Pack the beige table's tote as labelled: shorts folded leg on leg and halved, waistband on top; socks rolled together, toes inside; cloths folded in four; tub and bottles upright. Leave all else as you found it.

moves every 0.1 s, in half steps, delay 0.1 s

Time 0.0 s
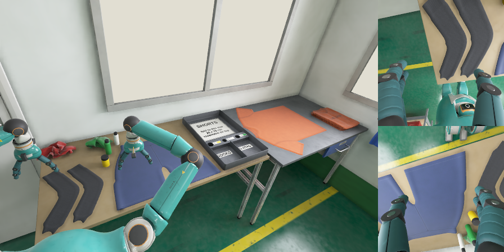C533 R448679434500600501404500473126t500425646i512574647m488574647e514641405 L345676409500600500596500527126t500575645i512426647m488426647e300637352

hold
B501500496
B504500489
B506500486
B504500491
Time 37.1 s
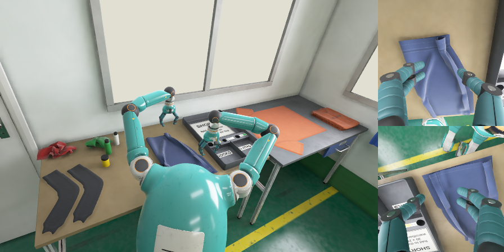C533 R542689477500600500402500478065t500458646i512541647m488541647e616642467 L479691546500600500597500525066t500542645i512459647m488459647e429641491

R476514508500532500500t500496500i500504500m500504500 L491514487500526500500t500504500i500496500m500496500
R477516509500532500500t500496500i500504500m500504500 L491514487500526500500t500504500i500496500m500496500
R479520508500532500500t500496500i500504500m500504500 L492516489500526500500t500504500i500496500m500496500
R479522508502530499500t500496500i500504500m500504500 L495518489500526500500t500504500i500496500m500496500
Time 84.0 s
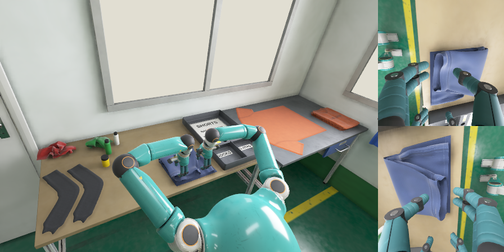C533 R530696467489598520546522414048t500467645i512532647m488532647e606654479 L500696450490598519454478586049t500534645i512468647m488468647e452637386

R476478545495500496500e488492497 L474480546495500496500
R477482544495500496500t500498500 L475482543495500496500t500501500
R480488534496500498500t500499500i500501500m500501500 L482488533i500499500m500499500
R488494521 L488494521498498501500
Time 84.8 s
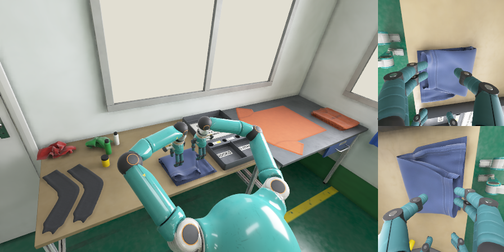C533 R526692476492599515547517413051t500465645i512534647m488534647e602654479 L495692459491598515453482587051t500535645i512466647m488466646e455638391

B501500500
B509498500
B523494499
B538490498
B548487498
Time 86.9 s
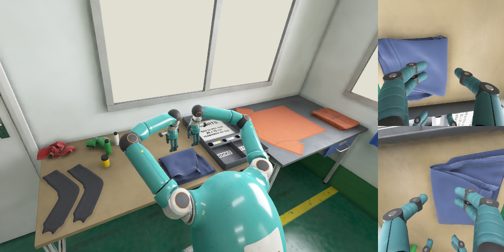C533 R519697511495599510546511412053t500465645i512535647m488535647e594658511 L485697493494599510454488588054t500536645i512465647m488465646e446642425

R500540530488498494500t500498500i500502500m500502500 L470540510488498494500t500502500i500498500m500498500
R500540527488498494500 L469540508487498492500t500501500
R499538526488500494500i500501500m500501500 L470540510488500494500
R500530520492500496500 L478530507492500496500
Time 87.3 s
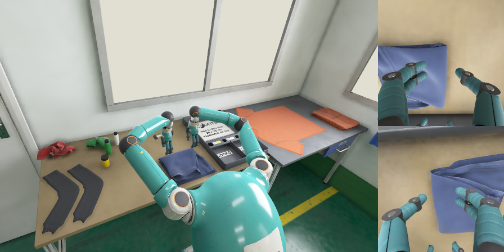C533 R520707518500600499547499412057t500463645i512537646m488537647e592663512 L477707495500600499453501588057t500537645i512464647m488463646e444649428

R499518513496500498500 L488518504495500496500
R501508504497500500500 L494506502
R501502502 L498502501
hold
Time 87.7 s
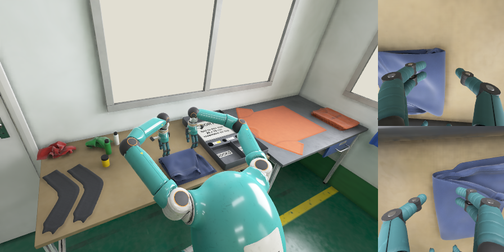C533 R520710519501600496547496412057t500463645i512537646m488537647e592665512 L476710495502600497453504588057t500537645i512463647m488463646e444651429

hold
R497506500499500498500 L502506499497500500500
R493512500495500496500 L505514496495500496500
R491522501491500494500 L505522496492500496500
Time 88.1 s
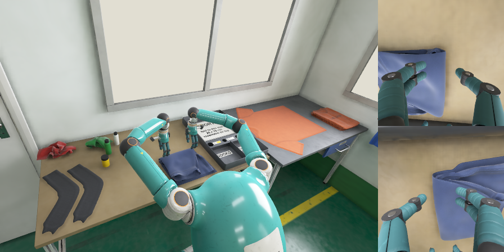C533 R519711519503600495547494412057t500463645i512537646m488537647e590666512 L476711495503600495453506588057t500537645i512463647m488463646e444651430

R491528501491500494500 L506526498489500495500
R493530500491500494500e483510497 L506530498489500495500
R496530501492500496500 L503532498492500496500
R496532501496500498500 L500532500
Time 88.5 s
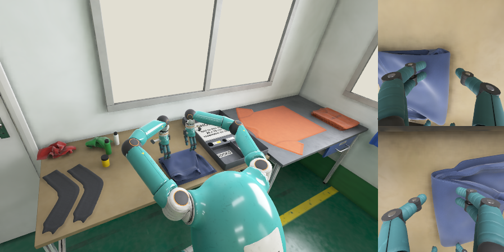C533 R518717519507599488547486413057t500463645i512537646m488537647e586669512 L477718494506599488453514587057t500537645i512463647m488463646e445655433

R498534501 L500534500499500498500
R500524500 L500526500
R502514499 L500514500
R500506500 L500506500
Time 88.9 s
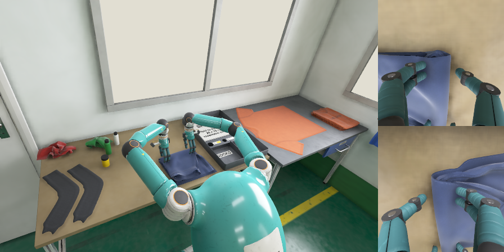C533 R518723520507599487547485413057t500463645i512537646m488537647e586672512 L477723494507599487453515587057t500537645i512463647m488463646e445658433

hold
L500502500
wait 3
Li500501500
R500504500 L500502500
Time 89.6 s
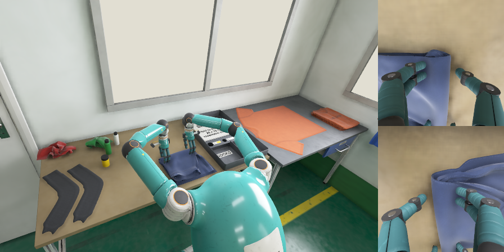C533 R517723520507599487547486413057t500463645i512537646m488537647e586672512 L477723494507599487453515587057t500537645i512463647m488463646e445658433

R502506499 L500504500
R502506499
R500506500 L502504499
R500506500
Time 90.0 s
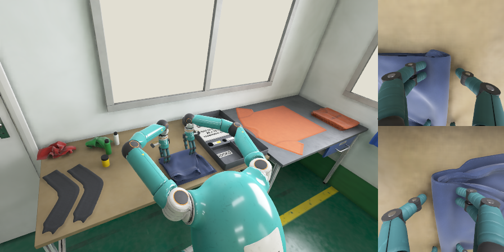C533 R518724519507599487547486413057t500463645i512537646m488536647e586673512 L477724494507599487453515587057t500537645i512464646m488463646e445658433

R502506499 L499504498
R502506499
L500504500
Li500499500
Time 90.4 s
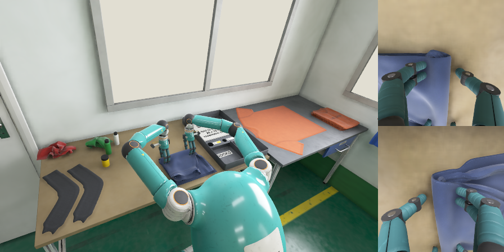C533 R518725519507599488547486413057t500462645i512537646m488536647e587673512 L477724494507599487453514587057t500537645i512463646m488463646e445659433

hold
L500504500
Li500499501
hold
Rt500499501
R502506499t500502500i500499500m500498500 Lt500498500i500501500m500501500
R503506498t500506500i500495500m500495500 L502504496t500494500i500504500m500505500
R504506495t500513498i500491499m500491499 Lt500488498i500509499m500509499
R504506495496500498500t500521495i500484497m500484497 L502504496t500479495i500516497m500516497
R502506496t500520495i500484497m500484497 L502504496499500498500t500481495i500516497m500516497
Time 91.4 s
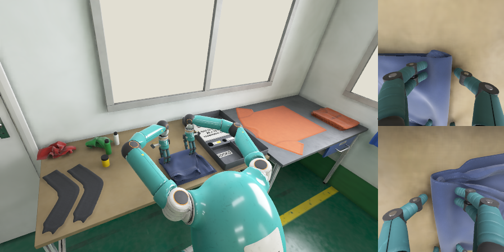C533 R518725519507599488547486413044t500470645i512532646m488531646e587673513 L478724493507599487453515587044t500530644i512468646m488468646e444659433

R500504497496500498500t500513497i500487498m500487498 L500504497t500488497m500512498
R503502498t500502501i500495500m500495500 L500504497497500500500t500499501i500505500m500504500
R503504498496500498500t500495503i500500501m500499501 L500504497496500498500t500503503i500502501m500501501
R503506498i500501502m500501501 L500504497496500498500m500499501
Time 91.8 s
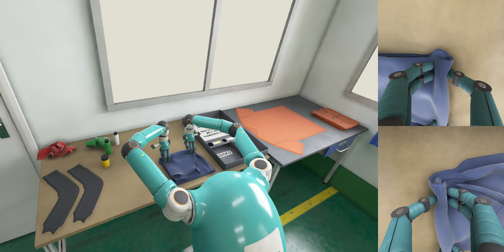C533 R519725518508598484546482413020t500483642i512520644m488520645e587674513 L478725492508599485454517587022t500519643i512479645m488480644e444659433

R502506496496498498500t500494502i500503501m500502501 L502504496496500498500t500504502i500499502m500498502
R502504496496498498500t500496502i500503502m500503502 L502504496496500498500t500502501i500498501
R502506496495500496500t500496502 L501506494496500498500t500498500i500500501m500501501
R504506495t500500501i500500501m500500501 L502506493496500498500t500491498i500505499m500506499
